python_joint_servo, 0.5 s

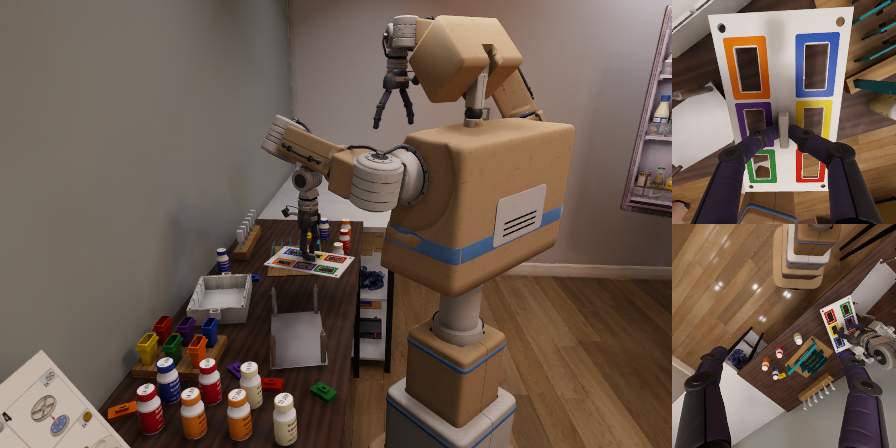R joints 159 -10 -146 68 -67 85 58, 380 -138 512, 2 0 -100, 0 100 0, 126, tips 0 -74 146, 0 74 147. L joints 102 6 -120 77 -64 17 -79, 444 141 139, 1 0 -100, 49 -87 0, 5, tips 0 11 145, 0 -10 146. Torso joints 608. Base. Camera -544 837 683, 73 -59 -35, -63 -78 -1
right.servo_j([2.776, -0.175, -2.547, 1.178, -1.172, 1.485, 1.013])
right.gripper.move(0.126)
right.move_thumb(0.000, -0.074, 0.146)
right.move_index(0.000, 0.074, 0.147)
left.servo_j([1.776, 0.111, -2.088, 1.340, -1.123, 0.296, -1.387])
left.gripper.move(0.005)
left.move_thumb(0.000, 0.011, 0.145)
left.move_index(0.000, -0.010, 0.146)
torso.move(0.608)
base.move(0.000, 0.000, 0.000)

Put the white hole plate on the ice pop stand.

right.servo_j([2.775, -0.174, -2.544, 1.179, -1.173, 1.481, 1.013])
left.servo_j([1.931, 0.371, -2.110, 1.814, -1.101, 0.223, -1.613])
left.gripper.move(0.000)
left.move_thumb(0.000, -0.008, 0.135)
left.move_index(0.000, 0.019, 0.130)
